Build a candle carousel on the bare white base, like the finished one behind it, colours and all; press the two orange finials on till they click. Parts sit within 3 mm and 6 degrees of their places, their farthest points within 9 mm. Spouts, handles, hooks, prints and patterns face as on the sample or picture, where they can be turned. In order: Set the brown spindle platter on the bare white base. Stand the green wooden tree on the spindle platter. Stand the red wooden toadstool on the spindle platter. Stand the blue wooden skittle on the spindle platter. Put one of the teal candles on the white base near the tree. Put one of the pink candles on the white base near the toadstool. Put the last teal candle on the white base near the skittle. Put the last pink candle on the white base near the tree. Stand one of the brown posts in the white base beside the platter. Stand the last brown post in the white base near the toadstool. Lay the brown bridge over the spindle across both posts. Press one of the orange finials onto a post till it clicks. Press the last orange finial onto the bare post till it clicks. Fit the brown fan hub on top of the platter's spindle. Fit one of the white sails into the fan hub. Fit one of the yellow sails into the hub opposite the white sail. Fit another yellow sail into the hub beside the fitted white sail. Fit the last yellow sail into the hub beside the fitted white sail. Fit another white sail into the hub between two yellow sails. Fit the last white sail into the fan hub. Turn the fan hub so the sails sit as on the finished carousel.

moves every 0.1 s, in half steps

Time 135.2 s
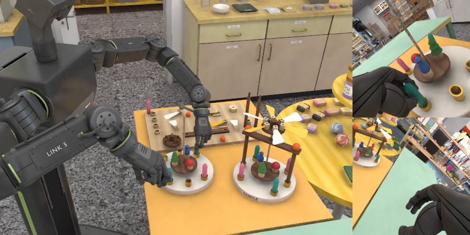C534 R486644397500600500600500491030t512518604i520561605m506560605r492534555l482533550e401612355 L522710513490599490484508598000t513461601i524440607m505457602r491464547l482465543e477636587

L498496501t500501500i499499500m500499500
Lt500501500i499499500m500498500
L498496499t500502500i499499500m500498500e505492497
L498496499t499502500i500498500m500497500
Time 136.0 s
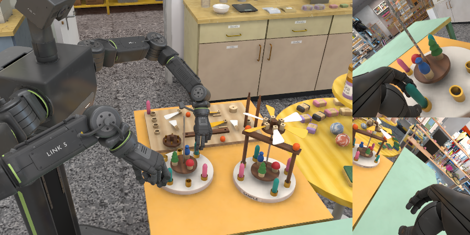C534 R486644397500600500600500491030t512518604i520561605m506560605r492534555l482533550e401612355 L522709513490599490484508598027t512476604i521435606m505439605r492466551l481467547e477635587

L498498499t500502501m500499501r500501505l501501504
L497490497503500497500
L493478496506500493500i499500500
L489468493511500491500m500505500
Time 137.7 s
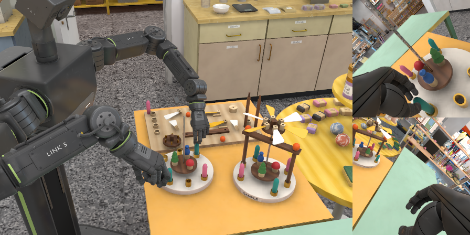C534 R486644397500600500600500491030t512518604i520561605m506560605r492534555l482533550e401612355 L520701511500600500484500599011t513472604i520448605m505448605r492466556l482468550e476629588

Lt500496500i500505500m500504500
L498502501t500496500i500505500m500504500
L498504501t500496500i500505500m500499500
Lt500496500i500506500
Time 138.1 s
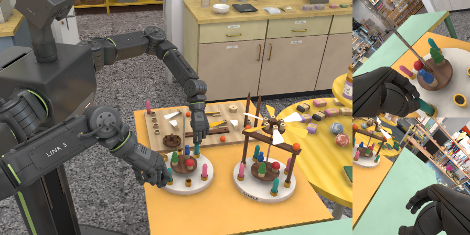C534 R486644397500600500600500491030t512518604i520561605m506560605r492534555l482533550e401612355 L520701511500600500484500599003t513467604i520454606m505449605r492466556l482468550e476629588

Lt500496500
Lt500498499i500502499m500502499
Lt500494497i499503498m500505498r500500498l501499499
hold
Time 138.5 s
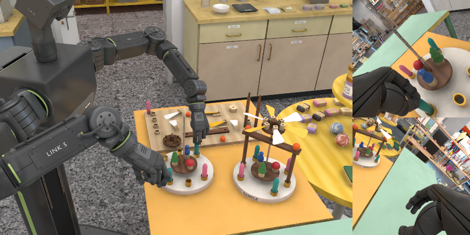C534 R486644397500600500600500491030t512518604i520561605m506560605r492534555l482533550e401612355 L520701511500600500484500599000t513465604i520457605m505449605r492466555l482467549e477629588

Lt500495499i499503499m500505499
L500502500501500498500t500499500i500501500m500502500r500500501
L505504497t500501500i500499500m500499500l500501501
Lt500502500i500498500m500498500
Lt500502500i500497500m500497500
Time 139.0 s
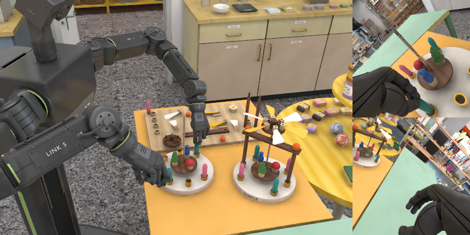C534 R485643397500600500600500491030t512518604i520561605m506560605r492534555l482533550e401612355 L520702511500600500484500599001t513467604i520457605m505448605r492466555l482468550e477629588

Lt500503500i500496500m500496500
Lt500507501i501492501m500494500
Lt500512501i501486501m500493500
Lt500512500i500485500m500496500
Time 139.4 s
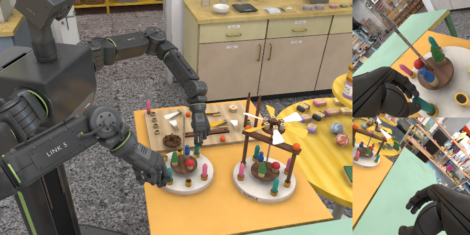C534 R486644397500600500600500491030t512518604i520561605m506560605r492534555l482533550e401612355 L521702510500600500484500599014t513473605i520449605m505442605r492466555l482468550e477630588

Lt500506500i499492500m499500500
Lt500493500i500505500m500505500l500499500
L498500501t500493500i500504500
L498502501t500494500i500505500m500505500
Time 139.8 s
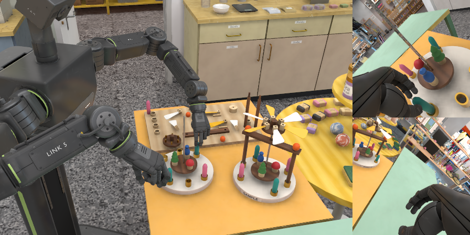C534 R486644397500600500600500491030t512518604i520561605m506560605r492534555l482533550e401612355 L521702510500600500484500599016t513474605i520446605m505444605r492466555l482467550e477630588

Lt500495500i500506500m500505500
L498502499t500496500i500505500m500505500
L498502499t500496500i500506500m500505500
L498502499t500500499i500506500m500501500
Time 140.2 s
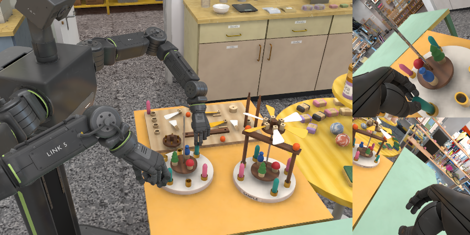C534 R486644397500600500600500491030t512518604i520561605m506560605r492534555l482533550e401612355 L521703510500600500484500599008t513470605i520451606m505449606r492466555l482467550e477630587

Lt500497499i500502499m500502499
Lt501487495i499505497m500506497r500500499l500500499
L498502501t502477491i498508496m499510495r500500497l500500498
Lt503476490i497510496m499511495l501500498
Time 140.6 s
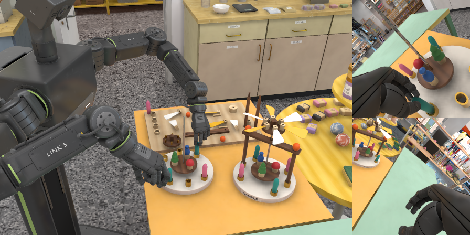C534 R486644397500600500600500491030t512518604i520561605m506560605r492534555l482533550e401612355 L521703510500600500484500599005t513469604i520453605m505450605r492466554l482467549e477630587

Lt503475489i497510496m499512494l501499498
Lm500513494r500500498l501499498
L499504504r500500498
L500506506r500500498l500500498
L500510508
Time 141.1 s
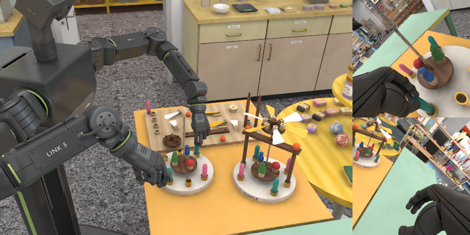C534 R486644397500600500600500491030t512518604i520561605m506560605r492534555l482533550e401612355 L521703510501600500484500599004t513468604i519453605m505449606r492466551l482466546e477630587

L498514506m499514493r500500498l500500498
L498518506
L498522506
L498524506r500499498l500499499
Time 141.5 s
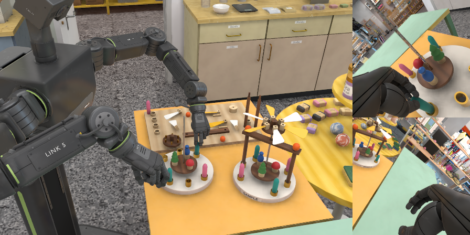C534 R485644396500600500600500491030t512518604i520561605m506560605r492534555l482533550e401612355 L521703510501600499484501599004t512467604i519453605m503449605r492466549l482466544e477630587

L498528506
hold
hold
hold
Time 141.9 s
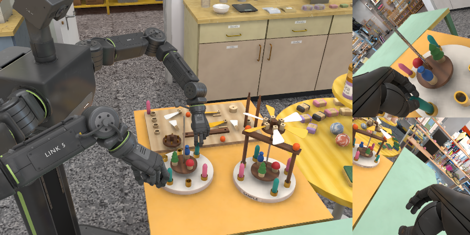C534 R485644396500600500600500491030t512518604i520561605m506560605r492534555l482533550e402612355 L521704511501600499484501599004t512466603i520452605m503448606r492465548l482465543e477631587

L498524508m501514494r500499499l500500499
L497524512
L494526513
L494524513
L495520511
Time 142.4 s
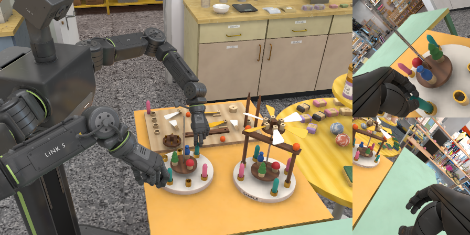C534 R485644396500600500600500491030t512518604i520561605m506560605r492534555l482533550e402612355 L521704511501600499484501599004t512466603i520452605m503447606r492464547l482465543e477631588

L495514509
L496508507
L496502505
hold
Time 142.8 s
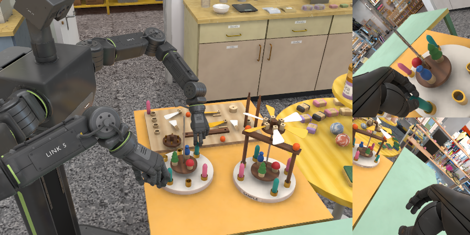C534 R486644396500600500600500491030t512518604i520561605m506560605r492534555l482533550e402612355 L520704511501600500484501599003t512465603i520452605m503447606r492464547l482465542e476631588

hold
hold
L497502503t502484493i498509496m501512495
L497500503t501495498i499503499m501504499
Lt500501500i500499500m500499500
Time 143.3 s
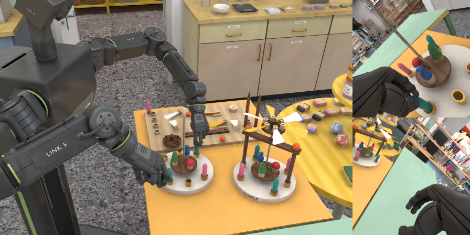C534 R486644397500600500600500491030t512518604i520561605m506560605r492534555l482533550e401612355 L520704512501600500484500599005t512466603i520451605m503447606r492464547l482465542e476630588

Lt500501500i500499500
L499500502t500501500i500498500m500498500
Lt500502500i500498500m500497500
Lt501508500i500494500m500494500r500501501l500500501
Lt501513501i500490500m501491500r500502503
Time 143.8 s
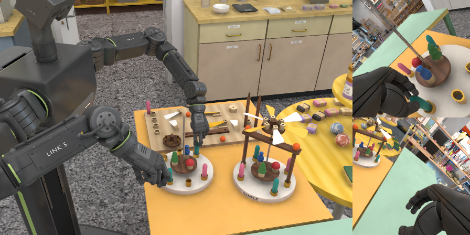C534 R486644397500600500600500491030t512518604i520561605m506560605r492534555l482533550e401612355 L520704512500600500484500599011t512469603i520448605m503443606r492464547l482465543e476630588

L498498501i500489500m502494500r500502505l500501503
Li500495500m502499500l501502505
Lm501503499
L498490501i500502500r500500502l500500503
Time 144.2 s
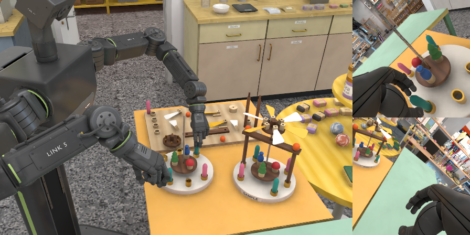C534 R486644397500600500600500491030t512518604i520561605m506560605r492534555l482533550e401612355 L520704512500600500484500599029t513480604i520439605m505438606r492466552l482467547e476630588

L498474501l500500501e496486505
L491462512r500500502l500500501e488480513
L477464531500498500500l500500501
L459474559r500500502l500500501
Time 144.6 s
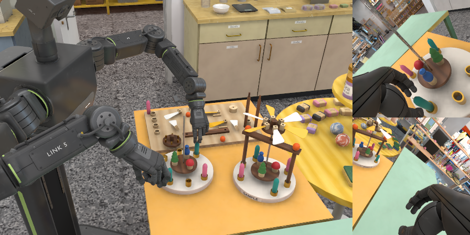C534 R486644397500600500600500491030t512518604i520561605m506560605r492534555l482533550e401612355 L519699514501600500484500599028t513481604i520441605m505440605r492466554l482467549e474628591

L442484584500498500500l500500501
L433492602
L426496610500498500500
L424498612
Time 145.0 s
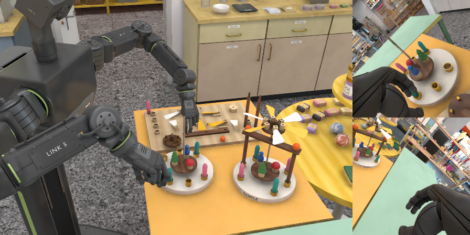C534 R486644397500600500600500491030t512518604i520561605m506560605r492534555l482533550e401612355 L510697528501600500483500599028t513481604i520441605m505440605r492466555l482467550e459626601

L423498614499498502500
L423498614499498502500
L423498614
L423498614500498500500e377486524
